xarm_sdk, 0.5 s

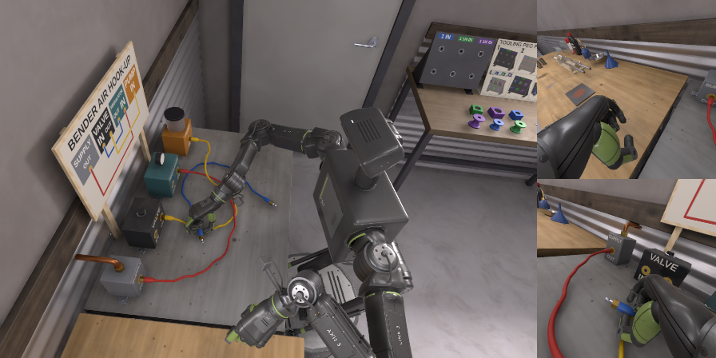R 516 -50 894, 18 44 -88, 93 20 29, 11, tips 16 29 106, 18 66 107, 6 43 73, -10 40 65, -21 39 59. L 418 305 1052, 31 -31 -90, -71 -70 0, 12, tips 17 -27 107, 17 -66 108, 6 -44 74, -10 -40 66, -22 -39 60. Base. Camera 459 551 1911, -17 -62 -76, -98 15 9
right.set_servo_cartesian([516.1, -50.0, 893.8, 161.5, -21.8, 109.1])
right.set_gripper_position(98)
right.move_thumb(16.4, 28.6, 105.5)
right.move_index(17.5, 65.8, 106.7)
right.move_middle(6.4, 43.4, 73.5)
right.move_ring(-10.3, 40.2, 65.4)
right.move_little(-21.2, 39.4, 58.7)
left.set_servo_cartesian([418.2, 304.5, 1052.3, -179.8, -25.7, -45.6])
left.set_gripper_position(110)
left.move_thumb(17.1, -27.4, 106.8)
left.move_index(17.3, -66.2, 107.6)
left.move_middle(6.4, -43.5, 73.7)
left.move_ring(-10.0, -40.3, 65.9)
left.move_little(-21.6, -38.8, 59.6)
base.move(0.0, 0.0, 0.0)

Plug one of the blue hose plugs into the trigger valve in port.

right.set_servo_cartesian([514.5, -46.6, 888.6, 165.0, -22.3, 106.4])
right.set_gripper_position(130)
right.move_thumb(17.5, 25.4, 107.0)
right.move_index(17.6, 66.6, 108.3)
right.move_middle(6.4, 43.0, 73.4)
right.move_ring(-9.8, 40.1, 66.4)
right.move_little(-21.4, 39.5, 59.5)
left.set_servo_cartesian([418.7, 304.9, 1052.0, -179.8, -25.7, -45.6])
left.set_gripper_position(112)
left.move_thumb(17.1, -27.3, 106.8)
left.move_index(17.2, -65.8, 107.3)
left.move_middle(6.4, -43.6, 73.9)
left.move_ring(-10.0, -40.3, 65.5)
left.move_little(-21.0, -38.9, 59.0)
base.move(0.1, -0.3, 0.0)
